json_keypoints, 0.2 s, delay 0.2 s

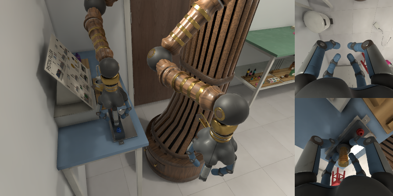R 579 101 862, 0 -1 -100, -96 27 -1, 56, tips 0 -38 178, 38 -1 179, 0 37 178, -38 0 178. L 416 546 924, -2 -2 -100, -86 -50 2, 40, tips 0 30 179, 30 0 179, 0 -30 179, -30 0 179. Base. Camera 775 732 1514, -40 -66 -63, -86 51 2
{"right": {"points": [578.6, 101.4, 981.5, 615.4, 90.6, 861.7, 542.7, 110.7, 861.3], "thumb": [0.0, -37.9, 178.3], "index": [38.1, -0.5, 178.7], "middle": [0.0, 37.2, 178.5], "ring": [-37.7, -0.1, 178.4]}, "left": {"points": [417.5, 548.0, 1044.1, 389.9, 530.9, 924.8, 441.4, 561.0, 923.5], "thumb": [0.0, 29.7, 178.9], "index": [29.6, 0.1, 178.5], "middle": [0.0, -29.6, 178.5], "ring": [-29.7, 0.1, 178.5]}, "base": [0.0, 0.0, 0.000]}

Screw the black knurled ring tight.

{"right": {"points": [579.3, 101.8, 981.5, 612.9, 118.4, 861.5, 545.8, 84.3, 861.6], "thumb": [0.0, -37.7, 178.8], "index": [38.3, -0.5, 178.0], "middle": [0.0, 36.9, 178.5], "ring": [-37.6, -0.3, 178.8]}, "left": {"points": [417.6, 548.1, 1044.1, 389.7, 530.8, 924.8, 441.7, 561.2, 923.4], "thumb": [0.0, 30.0, 179.0], "index": [30.0, 0.0, 178.7], "middle": [0.0, -29.9, 178.7], "ring": [-30.0, 0.0, 178.7]}}
